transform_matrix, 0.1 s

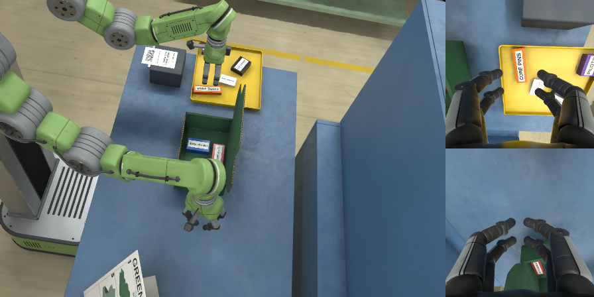R 602 -305 951, 8 0 -100, -94 33 -8, 12, tips 19 -14 146, 18 14 146, -18 15 146, -18 -14 146. L 556 226 925, 0 -1 -100, -4 100 -1, 57, tips 19 37 147, 18 -37 147, -18 -37 146, -18 36 146. Base. Camera 553 -748 2064, 6 52 -85, 98 11 13
right matrix: -0.326 -0.942 0.085 0.602 -0.945 0.327 0.002 -0.305 -0.030 -0.080 -0.996 0.951; gripper: 0.012; thumb: 0.019 -0.014 0.146; index: 0.018 0.014 0.146; middle: -0.018 0.015 0.146; ring: -0.018 -0.014 0.146
left matrix: -0.999 -0.036 0.005 0.556 -0.036 0.999 -0.006 0.226 -0.005 -0.006 -1.000 0.925; gripper: 0.057; thumb: 0.019 0.037 0.147; index: 0.018 -0.037 0.147; middle: -0.018 -0.037 0.146; ring: -0.018 0.036 0.146
base: 0.000 0.000 0.000

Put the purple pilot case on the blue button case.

right matrix: -0.326 -0.942 0.085 0.602 -0.945 0.327 0.001 -0.305 -0.028 -0.080 -0.996 0.951; gripper: 0.013; index: 0.018 0.015 0.146; ring: -0.018 -0.015 0.146
left matrix: -0.999 -0.043 -0.004 0.552 -0.043 0.999 0.003 0.288 0.004 0.003 -1.000 0.916; gripper: 0.058; middle: -0.018 -0.037 0.147; ring: -0.018 0.037 0.146
